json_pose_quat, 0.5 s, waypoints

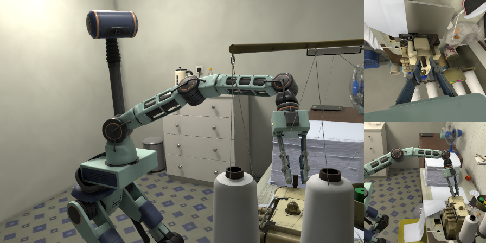R 759 -119 974, 22 -60 -77, 94 35 0, 27. Camera 869 -877 1301, -50 84 -22, 86 50 -6
{"arm": {"position": [0.759, -0.119, 0.974], "rotation": [0.280, 0.537, 0.772, -0.193], "gripper": 0.027}}

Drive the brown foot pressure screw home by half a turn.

{"arm": {"position": [0.756, -0.120, 0.973], "rotation": [0.309, 0.395, 0.853, -0.142], "gripper": 0.030}}
